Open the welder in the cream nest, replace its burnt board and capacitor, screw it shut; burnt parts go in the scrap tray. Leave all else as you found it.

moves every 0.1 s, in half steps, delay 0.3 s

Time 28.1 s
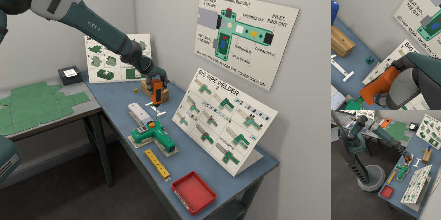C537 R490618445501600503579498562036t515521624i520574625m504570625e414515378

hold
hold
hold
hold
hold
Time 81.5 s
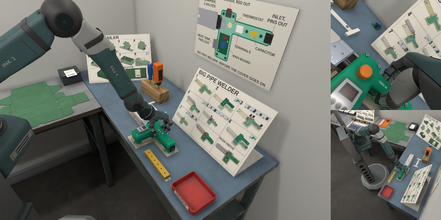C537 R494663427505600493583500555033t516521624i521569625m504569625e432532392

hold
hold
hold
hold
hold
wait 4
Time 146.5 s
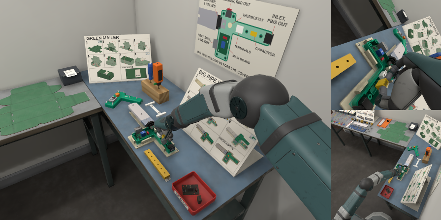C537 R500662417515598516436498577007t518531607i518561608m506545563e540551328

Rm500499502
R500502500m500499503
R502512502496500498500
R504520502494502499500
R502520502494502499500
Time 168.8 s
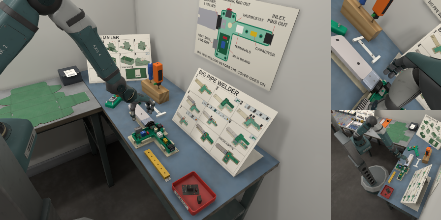C537 R471650445501600498573500568068t515505625i521588626m504589625e421520396

R454516601500478498500
R454514601502480498500
R452514601502482500500
R452514601500482500500
R454514601500482498500
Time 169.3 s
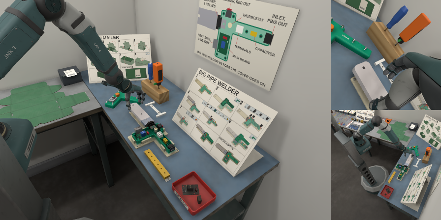C537 R460654471502600497558501582064t515508625i521587626m504587626e416527409

R456514599500482498500
R455514595500484498500
R462512580502486498500
R472508561502490498500
R483504532
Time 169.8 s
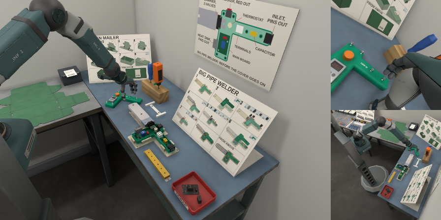C537 R448658497504600497543501590065t515506625i521587626m504587625e410538421

R493500511
hold
R500500500500500500500
hold
R500502500
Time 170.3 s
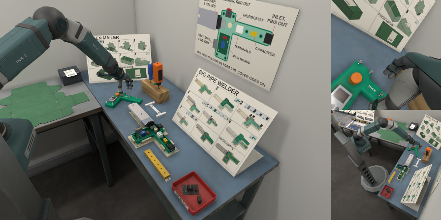C537 R442660510505600498536500593065t515506625i521587626m504587625e407545426

R500516502
R500532502
R498540502
R498538500
R500534500
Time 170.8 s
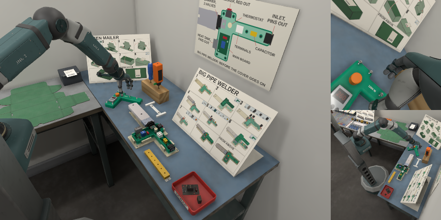C537 R443661510505600498536500593065t515506625i521587626m504587625e407546426

R500530500
R500518500
R500506500
hold
hold
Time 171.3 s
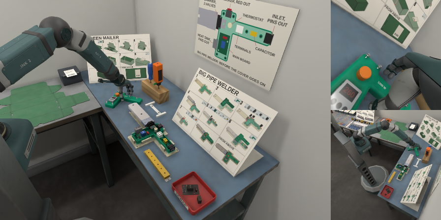C537 R442671510504600498536501593065t515506625i521587626m504587625e408554428

Rt500504500i500496500m500495500
hold
Rt500504500i500496500m500495500
Rt500504500i500496500m500495500
Rt500504500i500495500m500495500
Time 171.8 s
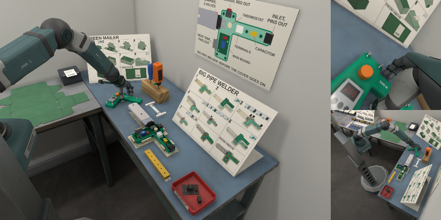C537 R442672510505600498536500593062t515508625i521585626m504585626e408554428

Rt500504500i500495500m500495500
Rt500504500i500495500m500495500
Rt500504500i500495500m500494500
Rt500504500i500495500m500494500
Rt500504500i500494500m500494500
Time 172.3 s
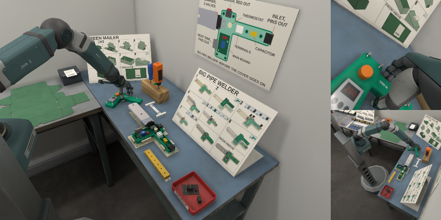C537 R442672510505600498536500593049t515514625i521578626m504577626e408554428

Rt500504500i500494500m500494500
Rt500505500i500494500m500494500
Rt499500500i500494500m500499500
Rt500502500i500498500m500498499
Rt500509498i500495498m500496498
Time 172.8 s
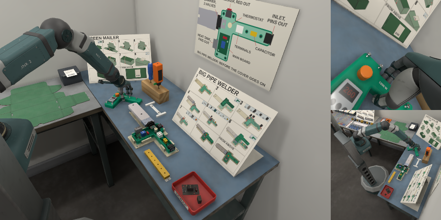C537 R442672510505600498536500593036t516519625i521570626m504569626e408554428

Rt501517497i500492498m500494498
Rt501521495i500489496m500493497
Ri500489497
Ri500488497m501492498
Rt501520496
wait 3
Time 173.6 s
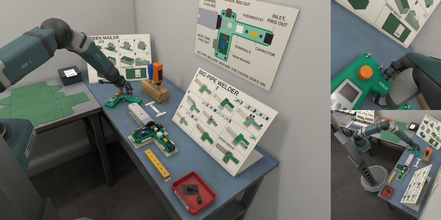C537 R442672510505600498536500593032t516520624i521568625m504568625e408554428

R500486500
R500472500
R500458500
R500450500
R500444500
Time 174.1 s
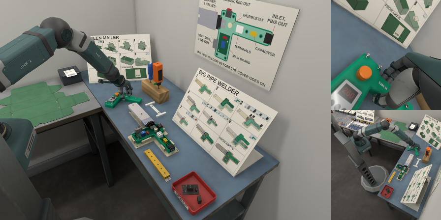C537 R442670510505600498536500593032t516520625i522567625m504568626e408554428

R500448500
R498468500
hold
hold
R500498500
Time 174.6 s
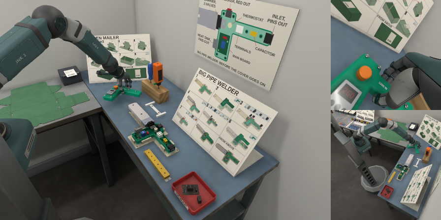C537 R443658510505600498536500593032t516520625i522567625m504568626e407544425

hold
Rt502520495m500492497
hold
R502498496
R516498474500504500500
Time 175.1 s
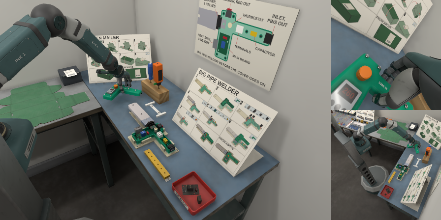C537 R442657510505600498536500593032t516520625i522567625m504568626e406543425

R531496451500508500500
R545496431500512500500
R552496420500514500500
R552496414500516500500
R554496414500516500500
